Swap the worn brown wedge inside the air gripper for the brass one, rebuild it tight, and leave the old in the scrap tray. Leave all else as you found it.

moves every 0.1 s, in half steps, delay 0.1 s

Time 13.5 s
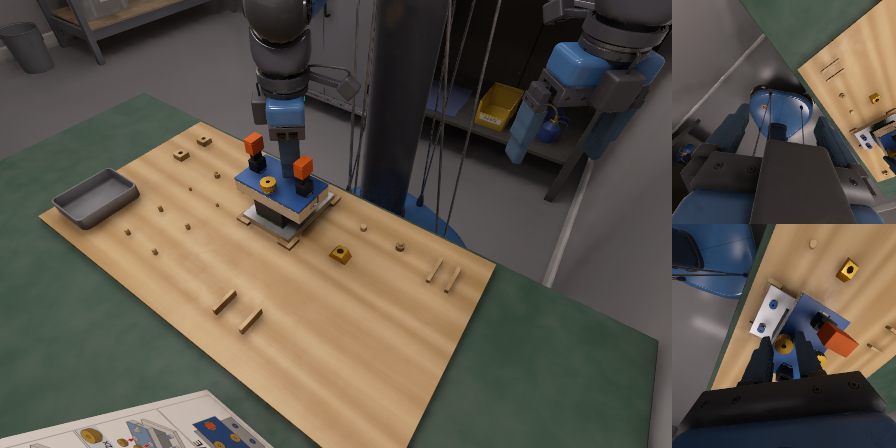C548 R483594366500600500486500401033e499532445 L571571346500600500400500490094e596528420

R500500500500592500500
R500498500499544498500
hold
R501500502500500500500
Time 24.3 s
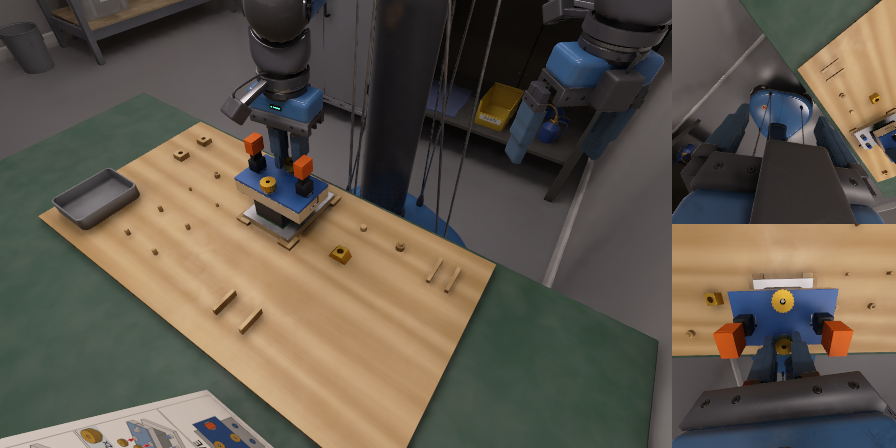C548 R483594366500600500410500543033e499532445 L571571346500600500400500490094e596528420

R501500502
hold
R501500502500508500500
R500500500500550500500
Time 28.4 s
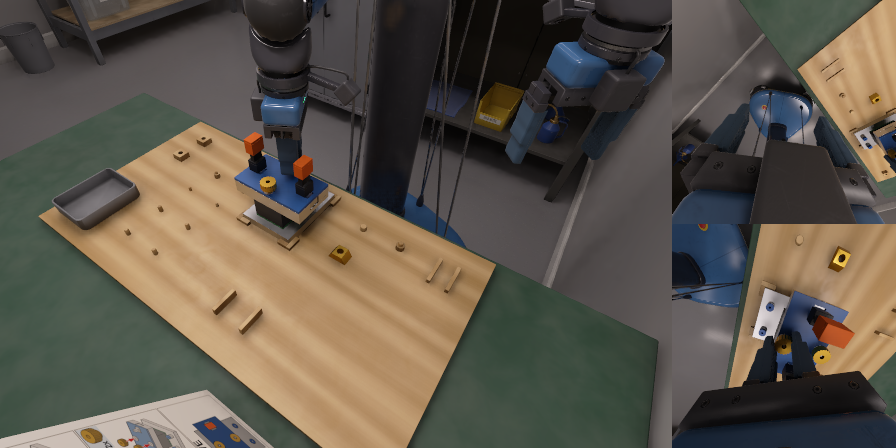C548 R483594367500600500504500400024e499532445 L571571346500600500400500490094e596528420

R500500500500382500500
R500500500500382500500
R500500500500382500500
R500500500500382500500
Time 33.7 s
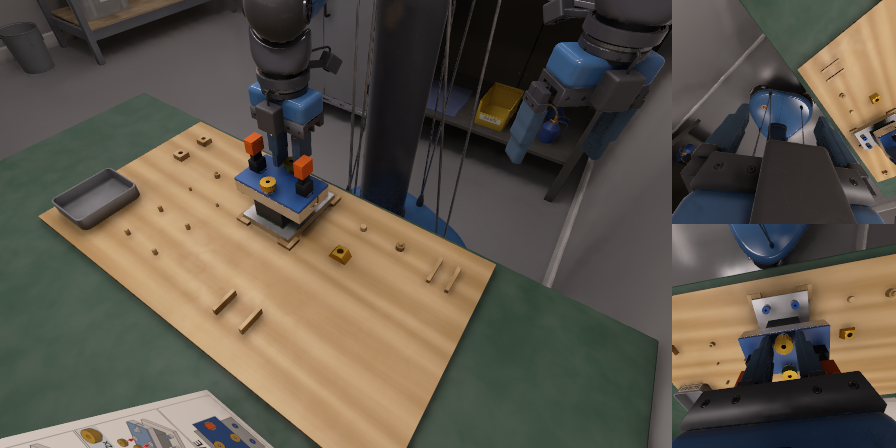C548 R483594366500600500577500436033e499532445 L571571346500600500400500490094e596528420

R500498500500618500500
R500500500500618500500
R500500500500618500500
R500500500500618500500
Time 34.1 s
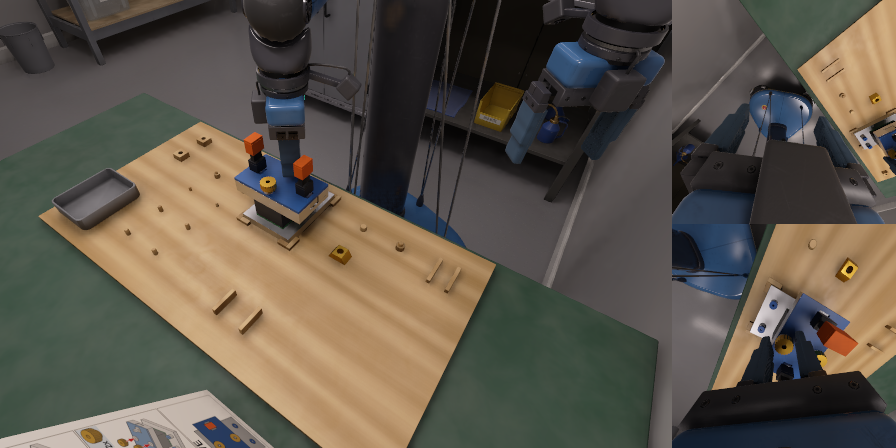C548 R483594367500600500486500401033e499532445 L571571346500600500400500490094e596528420

R500500500500618500500
R500500500500616500500
R500498500500590500500
R500498500500544500500
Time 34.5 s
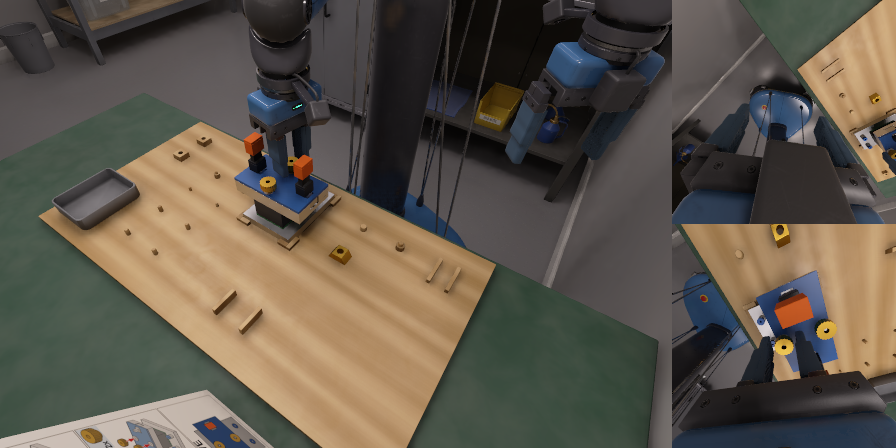C548 R483594367500600500416500446033e499532445 L571571346500600500400500490094e596528420

hold
hold
R500500500500498500467
hold
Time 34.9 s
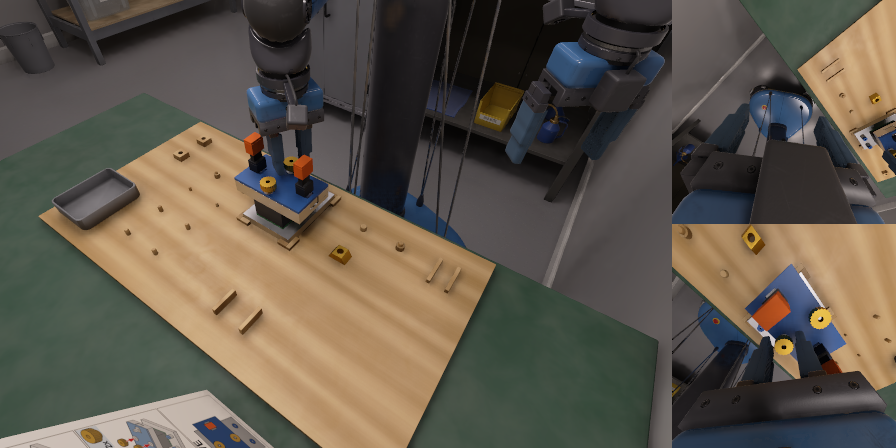C548 R483594367500600500410500456033e499532445 L571571346500600500400500490094e596528420

hold
hold
hold
hold
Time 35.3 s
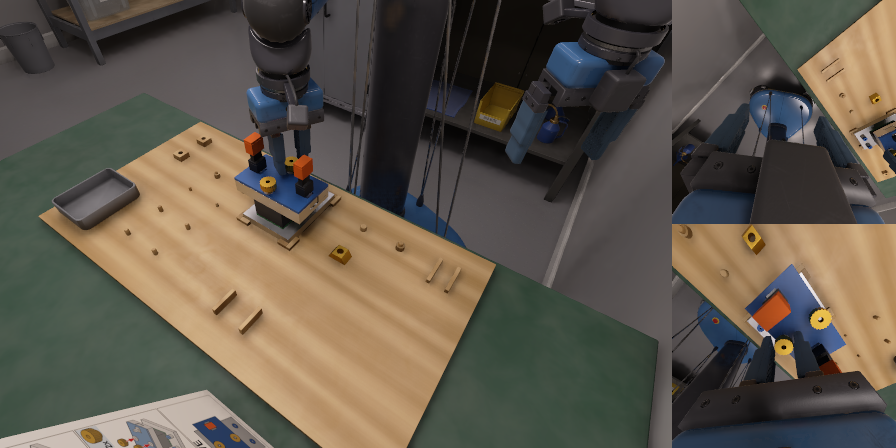C548 R483594366500600500410500456024e499532445 L571571346500600500400500490094e596528420

R500500500500492500500
R500500500500450500500
R500500500500406500500
R500500500500388500500
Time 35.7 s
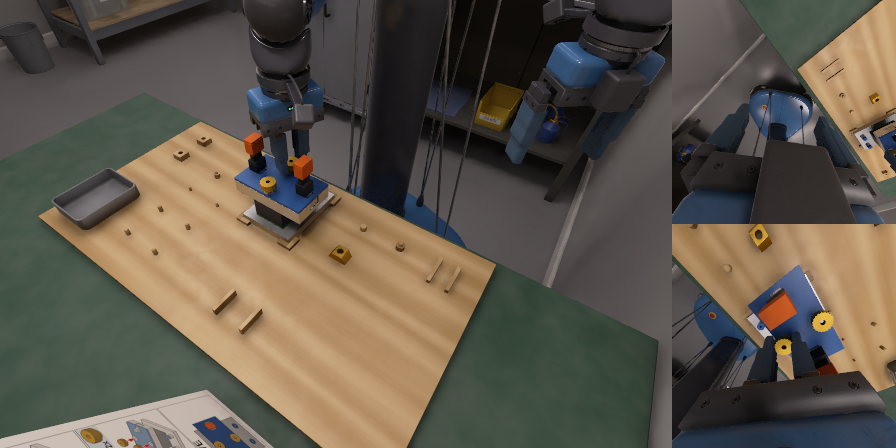C548 R483594367500600500419500442023e499532445 L571571346500600500400500490094e596528420

R500500500500384500500
R500500500500382500500
R500500500500382500500
R500500500500382500500
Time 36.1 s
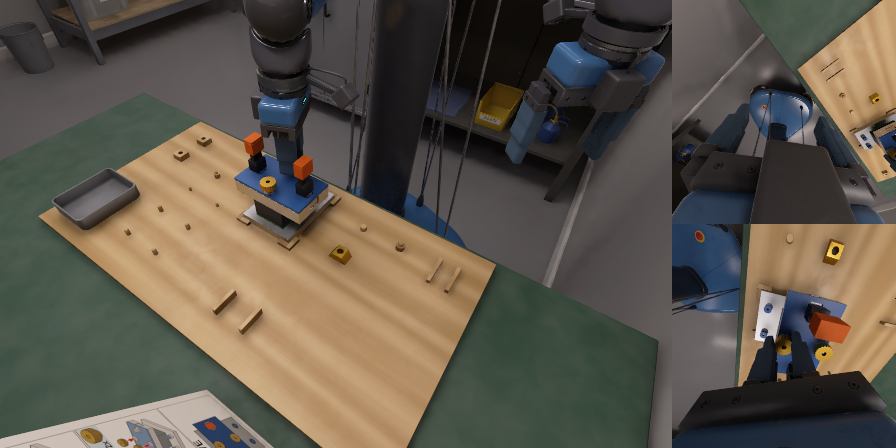C548 R483594367500600500493500400023e499532445 L571571346500600500400500490094e596528420

R500500500500382500500
R500500500500382500500
R500500500500382500500
R500500500500382500500
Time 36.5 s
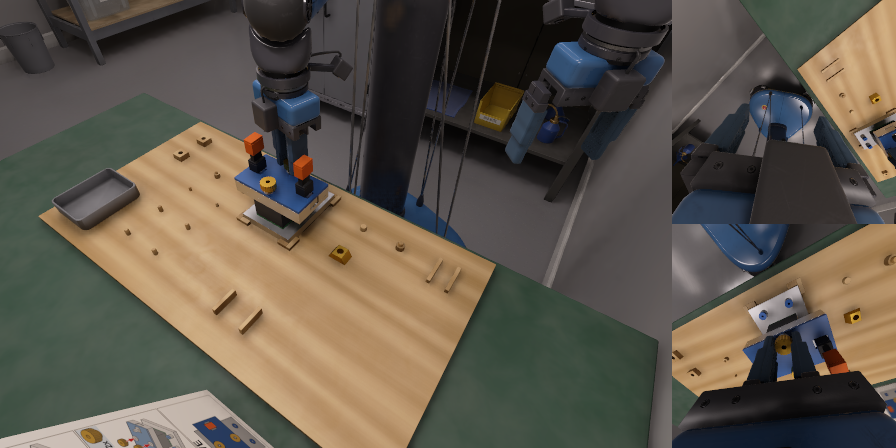C548 R483594367500600500581500441023e499532445 L571571346500600500400500490094e596528420

R500500500500382500500
R500500500500382500500
R500500500500382500500
R500500500500384500500
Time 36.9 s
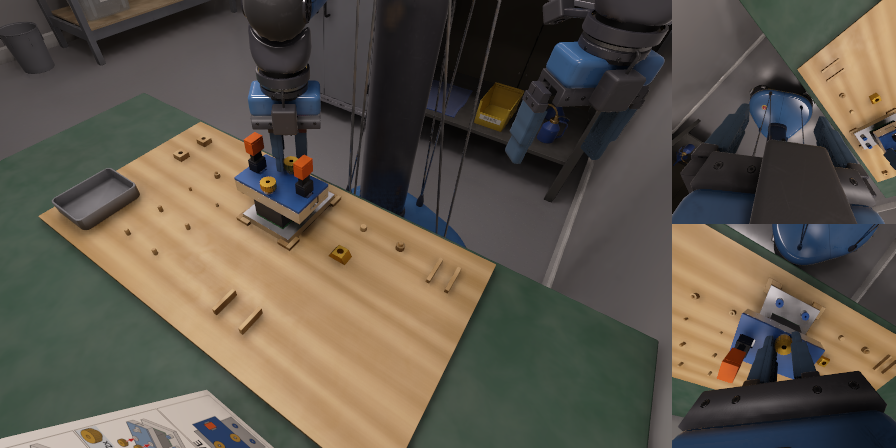C548 R483594367500600500599500515023e499532445 L571571346500600500400500490094e596528420

R500500500500382500500
R502500499500382500500
R502500499500382500500
R502500499500382500500
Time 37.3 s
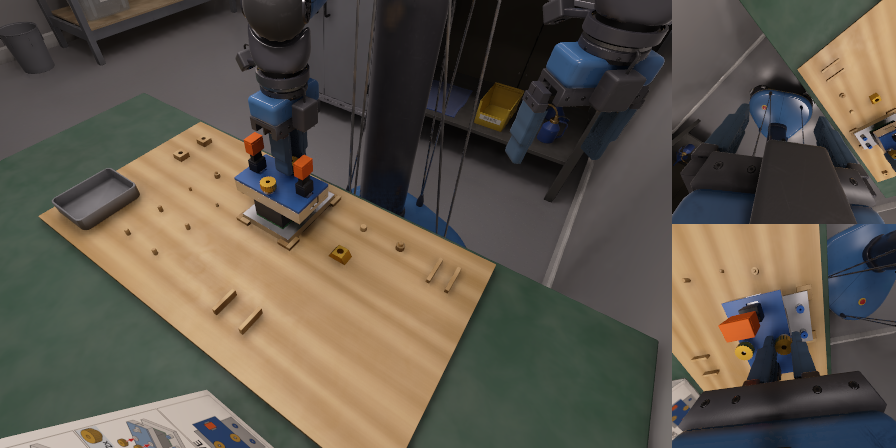C548 R483594367500600500540500592023e499532445 L570571346500600500400500490094e596528420

R500500500500382500500
R500500500500382500500
R500500500498382501500
R501496502500382500500
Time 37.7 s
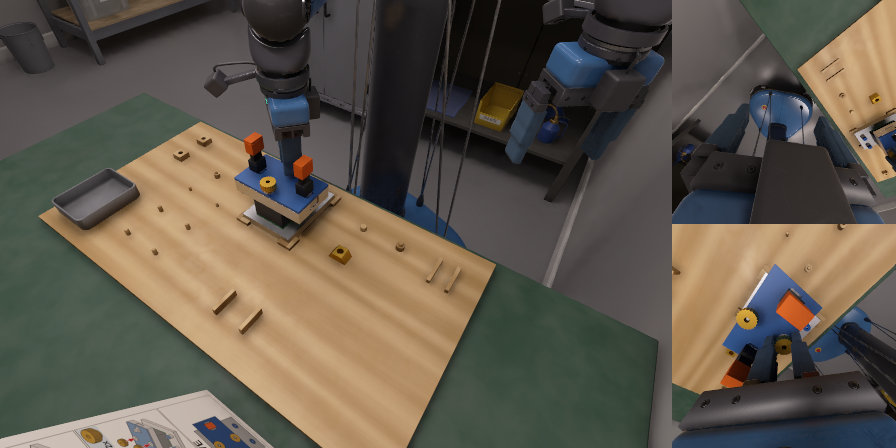C548 R483594366500600500453500588023e499532445 L571571346500600500400500490094e596528420

R501494502500390500500
R500494500500432500500
R500496500500476500500
hold
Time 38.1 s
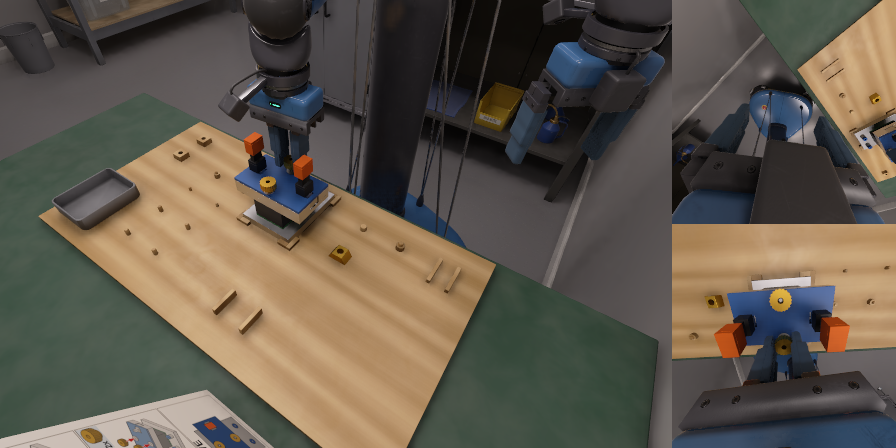C548 R483593367500600500410500543023e499532445 L570571346500600500400500490094e596528420

hold
R499478498500522500500
R494458492500546500500
R481460472500572500500
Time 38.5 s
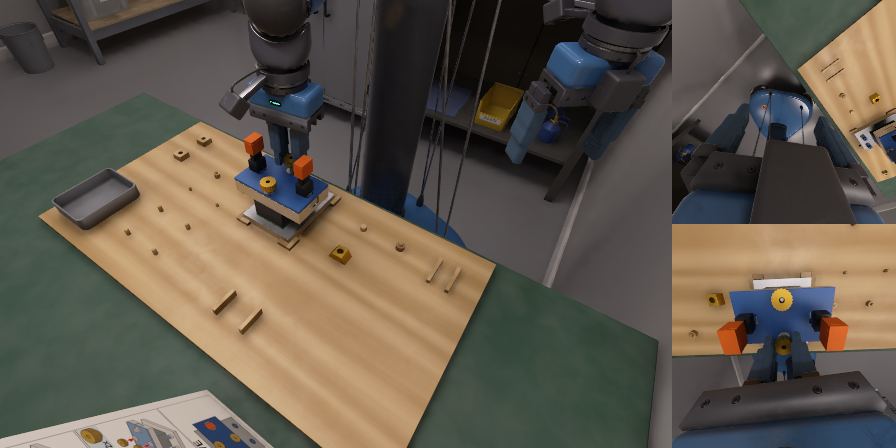C548 R483590366500600500415500553023e499532444 L571571346500600500400500490094e596528420

R467474450500594500500
R457488432500602500500
R455502424500602500500
R472516425500604500500
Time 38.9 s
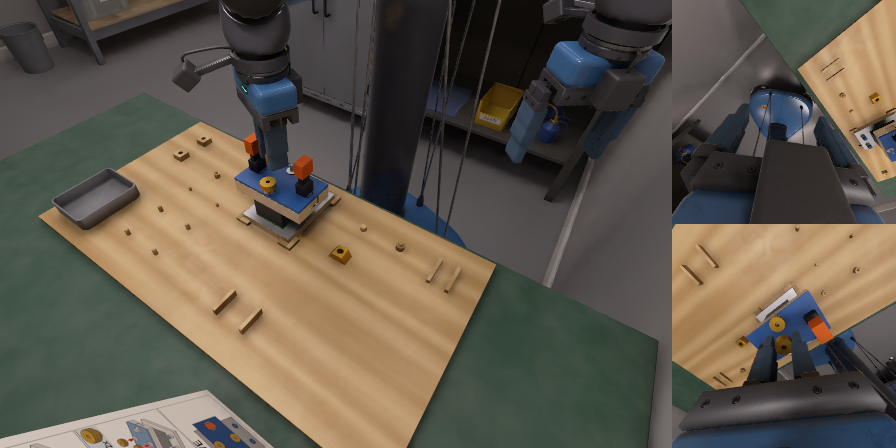C548 R476585355500600500469500595023e495532429 L571571346500600500400500490094e596528420

R494526429500604500500
R517538434498602501500
R534548437498604501500
R543554439498604501500
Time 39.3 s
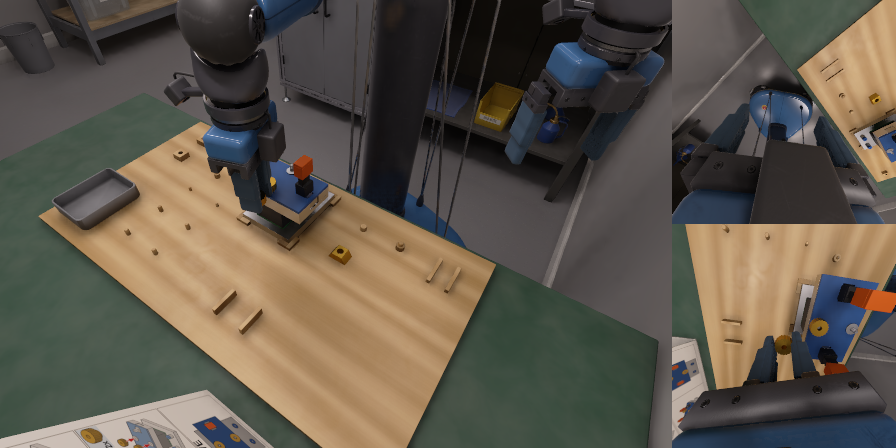C548 R475593339500600500546500589023e493530415 L570571346500600500400500490094e596528420

R543556439499604498500
R542560442499604498500
R536560449498600501500
R523556467498584501500
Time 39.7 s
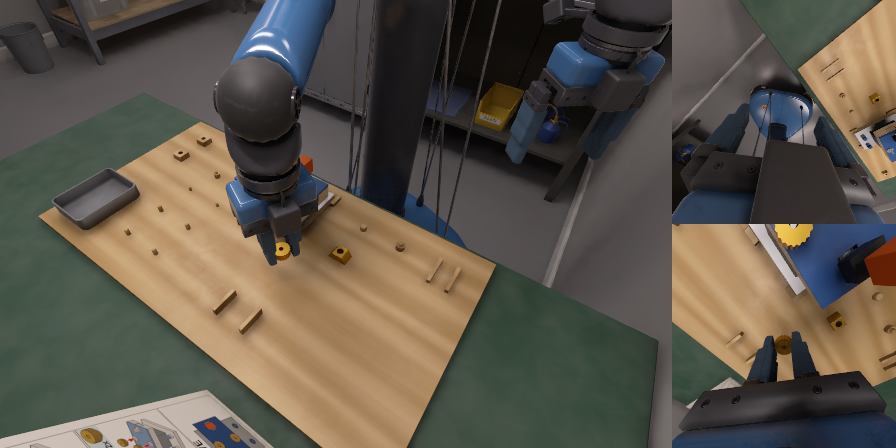C548 R484606326500600501595500530023e494525400 L571571346500600500400500490094e596528420

R510548485497564499500
R504530498499536498500
R501514502
hold
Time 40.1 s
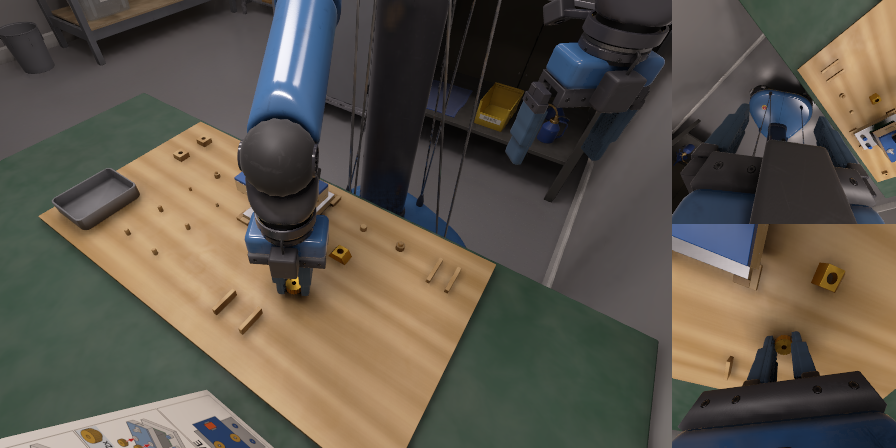C548 R486615323500600500600500491023e493522394 L571571346500600500400500490094e596528420

hold
hold
R501500502500500500515
R501500502500500500510
hold
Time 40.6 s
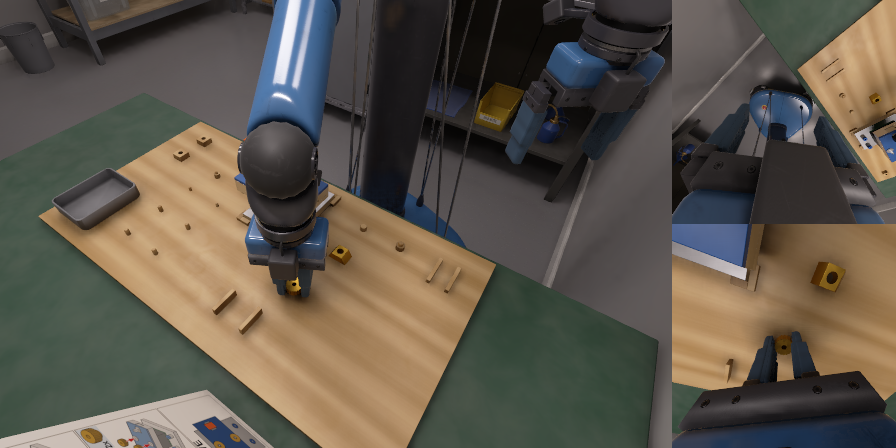C548 R487615323500600500600500491023e493522395 L571571346500600500400500490094e596528420

hold
hold
hold
R500496500500506500500
R500474500500532500500
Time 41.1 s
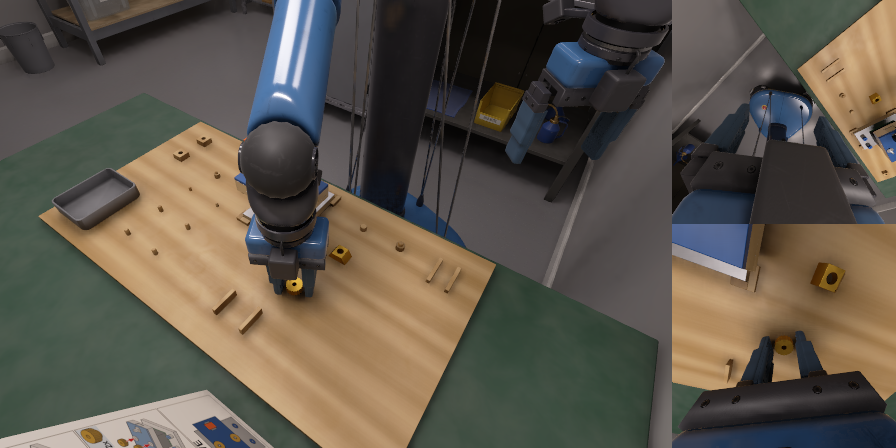C548 R487615323500600500600500490033e493522395 L571571346500600500400500490094e596528420

R500448500500562500500
R500426500500586500500
R501412502500604500500
R501408502500612500500
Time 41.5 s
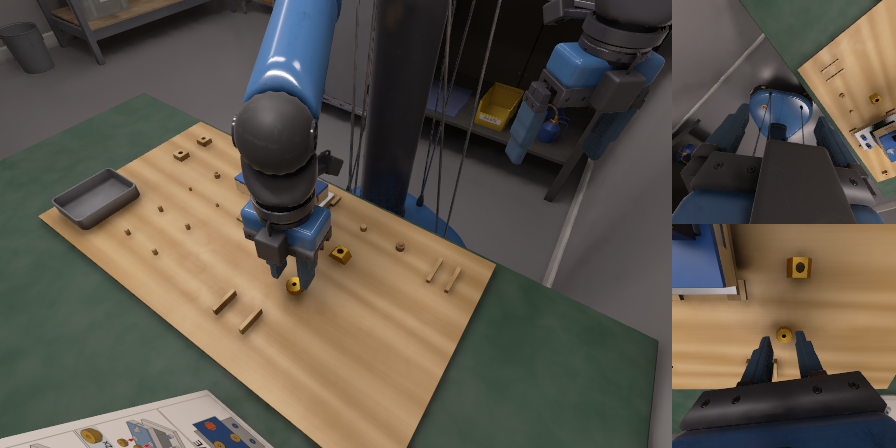C548 R487602323500600500582500442033e494525401 L571571346500600500400500490094e596528420

R498414505500612500500
R489436526502612499500
R482462552502612499500
R475484572500612500500
